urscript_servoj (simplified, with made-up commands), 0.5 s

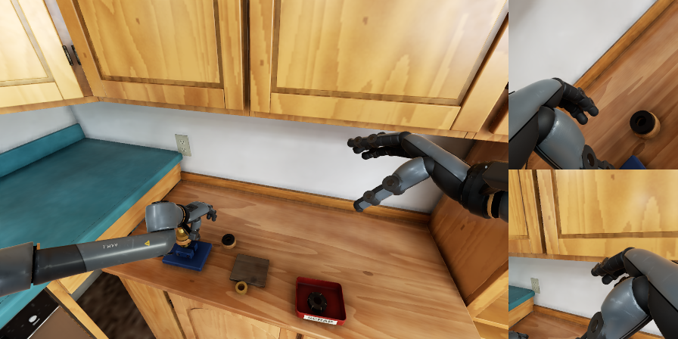R joints 31 59 -2 128 -108 56 -124, 478 -45 514, 19 75 -64, 92 9 38, 96, tips 17 -13 122, 29 106 123, 6 107 125, -18 107 121. L joints 16 79 -47 108 22 -29 60, 580 357 135, 18 2 -98, -98 13 -18, 65, tips 17 -6 124, 27 -88 125, 6 -87 125, -13 -40 66. Torso joints 690. Base. Camera 134 28 722, 79 26 -55, 31 -95 0
right: servoj([0.5432, 1.0277, -0.0338, 2.2365, -1.8781, 0.9786, -2.1601])
right: rq_move(0)
right: set_thumb([0.017, -0.013, 0.122])
right: set_index([0.029, 0.106, 0.123])
right: set_middle([0.006, 0.107, 0.125])
right: set_ring([-0.018, 0.107, 0.121])
left: servoj([0.2733, 1.3764, -0.8134, 1.8826, 0.3879, -0.5017, 1.0393])
left: rq_move(82)
left: set_thumb([0.017, -0.006, 0.124])
left: set_index([0.027, -0.088, 0.125])
left: set_middle([0.006, -0.087, 0.125])
left: set_ring([-0.013, -0.040, 0.066])
set_torso([0.690])
set_base([0.000, 0.000, 0.0000])

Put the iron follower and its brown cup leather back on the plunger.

right: servoj([0.5436, 1.0276, -0.0341, 2.2376, -1.8790, 0.9786, -2.1589])
left: servoj([0.1587, 0.9131, -0.6987, 1.6046, -0.2130, -0.4448, 1.1684])
left: rq_move(80)
left: set_middle([0.006, -0.088, 0.125])
set_base([0.000, 0.000, 0.0003])
